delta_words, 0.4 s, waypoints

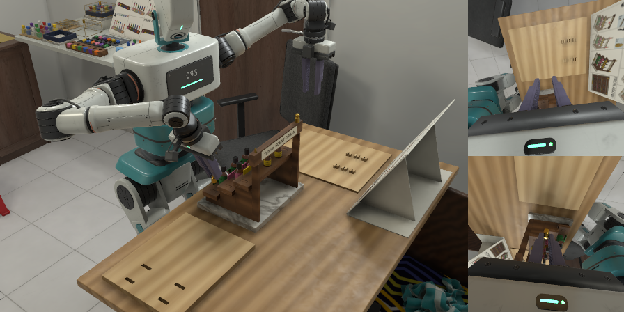R -76 708 1124, 27 89 37, -80 0 60, 14. L 239 640 1519, 0 100 0, 80 0 -60, 32. Base. Camera 922, -2 51 86, 100 3 0

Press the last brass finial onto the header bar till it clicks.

R right 70 up 70 away 10 tipaway 0 close 14 L down 1 near 1 tipaway 0 B500500500
